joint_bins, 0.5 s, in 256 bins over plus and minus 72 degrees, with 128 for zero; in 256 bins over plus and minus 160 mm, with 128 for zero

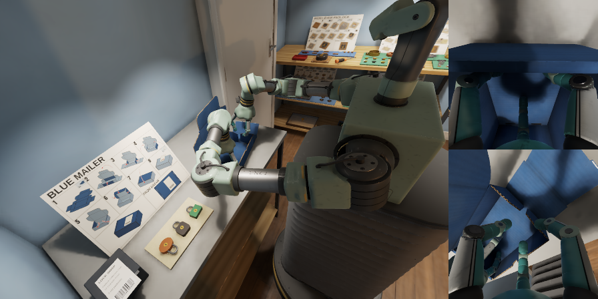R joints 72 26 -61 107 120 -137 -80, 519 -107 99, 22 4 -98, -91 -36 -22, 45, tips 0 -31 146, 26 15 146, -26 15 147. L joints 77 18 -81 88 116 -114 -33, 518 47 18, 0 -3 -100, 76 65 -2, 74, tips 0 45 147, 39 -22 147, -39 -22 147. Torso joints 340. Base. Camera 94 582 677, 48 -59 -65, -84 -53 -13

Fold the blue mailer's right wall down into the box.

129 137 130 126 127 138 146 81 128 128 128 128 128 128 128 128 128 128 128 128 128 128 128 128 137 128 128 128 128 128 128 128 128 128 128 128 128 128
